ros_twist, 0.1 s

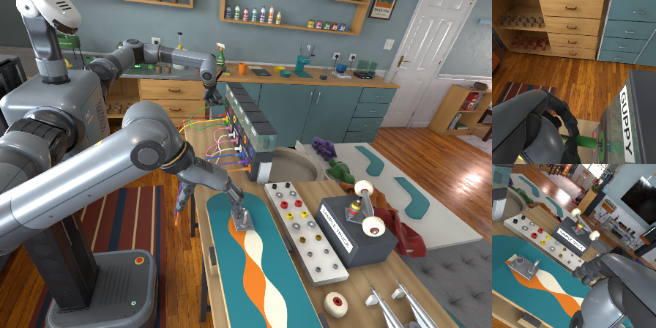R 444 -420 1175, 0 -1 -100, 100 0 0, 96, tips 17 -13 122, 29 106 123, 6 107 125, -18 107 121. L 590 454 1043, 57 -11 -81, 47 -77 43, 0, tips 15 -37 106, 24 -53 109, 6 -45 64, -13 -42 57. Base. Camera 392 -826 1570, 24 79 -56, 97 -21 12

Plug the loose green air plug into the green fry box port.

right_twist: {linear: {x: 0.000, y: 0.000, z: 0.000}, angular: {x: 0.00, y: 0.00, z: 0.00}}
right_gripper: {position: 0.096}
right_thumb: {thumb_x: 0.000, thumb_y: 0.000, thumb_z: 0.000}
right_index: {index_x: 0.000, index_y: 0.000, index_z: 0.000}
right_middle: {middle_x: 0.000, middle_y: 0.000, middle_z: 0.000}
right_ring: {ring_x: 0.000, ring_y: 0.000, ring_z: 0.000}
left_twist: {linear: {x: 0.000, y: 0.000, z: 0.000}, angular: {x: 0.00, y: 0.00, z: 0.00}}
left_gripper: {position: 0.000}
left_thumb: {thumb_x: 0.000, thumb_y: 0.000, thumb_z: 0.000}
left_index: {index_x: 0.000, index_y: 0.000, index_z: 0.000}
left_middle: {middle_x: 0.000, middle_y: 0.000, middle_z: 0.000}
left_ring: {ring_x: 0.000, ring_y: 0.000, ring_z: 0.000}
cmd_vel: {linear: {x: 0.000, y: 0.000}, angular: {z: 0.00}}
